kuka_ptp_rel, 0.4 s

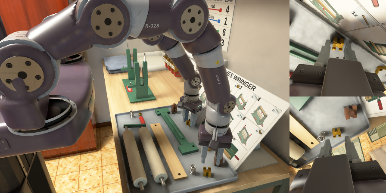R joints -7 65 16 75 0 25 -59, 505 -134 85, -1 0 -100, 92 -40 -1, 36. L joints -4 87 0 58 0 33 30, 561 158 31, 1 0 -100, 44 -90 0, 36. Torso joints 880. Base. Camera 198 -565 592, 18 86 -47, 98 -22 -3

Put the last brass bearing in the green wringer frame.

R: PTP_REL {A1 -0.47, A2 8.37, A3 -0.25, A4 -6.69, A5 -0.51, A6 -1.80, A7 -0.05}
L: PTP_REL {A1 -0.04, A2 1.42, A3 0.04, A4 -1.17, A5 -0.01, A6 -0.31, A7 0.05}
